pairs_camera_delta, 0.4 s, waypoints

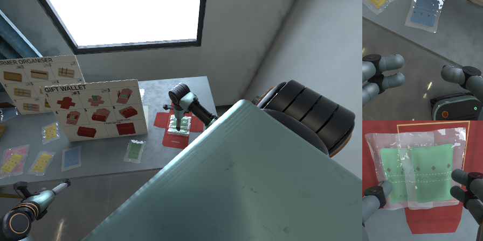R -6 5 839, 0 50 87, 15 -86 49, 72, tips 0 -47 146, 12 43 147, -12 43 147. L -468 249 565, -29 -2 96, 86 -44 26, 40, tips 0 29 130, 12 -28 131, -12 -28 131. Base. Camera 1548, 0 -50 -87

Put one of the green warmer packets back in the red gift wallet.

R: position x=+0 y=+7 z=+11 rotation rx=-0.3 ry=-0.3 rz=-0.7 grip=+3 thumb thumb_x=+0 thumb_y=+0 thumb_z=+0 index index_x=+0 index_y=+3 index_z=+0 middle middle_x=+0 middle_y=+3 middle_z=+0 | L: position x=+0 y=+0 z=+0 grip=+1 thumb thumb_x=+0 thumb_y=+0 thumb_z=+0 index index_x=+0 index_y=+0 index_z=+0 middle middle_x=+0 middle_y=+0 middle_z=+0 | base forward=+0 left=+0 turn_left=+0.0
